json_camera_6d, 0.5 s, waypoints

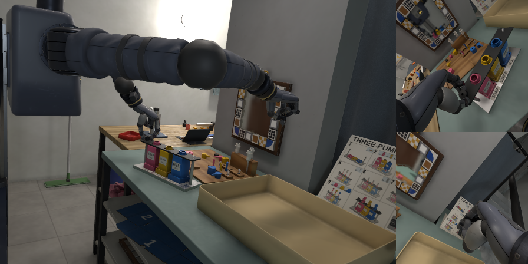R 271 -32 1019, 24 86 44, 82 -43 39, 0, tips 21 44 80, 18 47 124, 6 44 75, -10 40 66, -22 39 60. L -203 18 1282, -14 97 22, -92 -4 -38, 17, tips 16 -31 124, 23 -63 125, 6 -64 125, -10 -41 58, -21 -39 54. Base. Camera 456, 12 -97 -22
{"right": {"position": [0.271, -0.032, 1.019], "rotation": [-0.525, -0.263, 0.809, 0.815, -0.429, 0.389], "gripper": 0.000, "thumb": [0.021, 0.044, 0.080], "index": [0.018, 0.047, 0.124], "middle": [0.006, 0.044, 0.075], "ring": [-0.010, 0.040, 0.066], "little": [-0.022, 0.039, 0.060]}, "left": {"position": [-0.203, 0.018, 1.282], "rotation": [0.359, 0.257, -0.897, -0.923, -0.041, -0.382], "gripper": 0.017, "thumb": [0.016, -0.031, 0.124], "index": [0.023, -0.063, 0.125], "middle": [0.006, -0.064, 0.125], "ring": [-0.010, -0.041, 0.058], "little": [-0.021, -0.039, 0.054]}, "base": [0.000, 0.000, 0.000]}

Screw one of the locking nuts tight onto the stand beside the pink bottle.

{"right": {"position": [0.271, -0.032, 1.018], "rotation": [-0.524, -0.263, 0.810, 0.816, -0.428, 0.389], "gripper": 0.000, "thumb": [0.021, 0.044, 0.080], "index": [0.018, 0.048, 0.125], "middle": [0.006, 0.044, 0.075], "ring": [-0.010, 0.040, 0.066], "little": [-0.023, 0.038, 0.060]}, "left": {"position": [-0.202, 0.018, 1.284], "rotation": [-0.357, 0.161, -0.920, -0.925, -0.197, 0.325], "gripper": 0.002, "thumb": [0.015, -0.042, 0.121], "index": [0.022, -0.058, 0.123], "middle": [0.006, -0.059, 0.123], "ring": [-0.010, -0.042, 0.056], "little": [-0.021, -0.041, 0.051]}, "base": [0.000, 0.000, 0.000]}
